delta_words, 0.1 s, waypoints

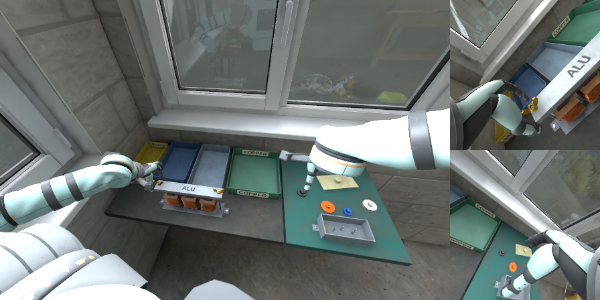R 213 380 299, 0 100 0, 49 0 87, 81, tips 13 -10 103, 18 89 104, 3 90 105. L -267 539 398, 0 100 0, -17 0 -99, 69, tips 12 -9 105, 18 -67 105, 3 -114 97. Base. Camera 683, -2 69 72, 100 3 0

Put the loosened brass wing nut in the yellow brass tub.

R near 1 tipaway 0 L right 9 down 2 away 1 tipaway 0 open 1t501501500i500500500m500500500 B500500500
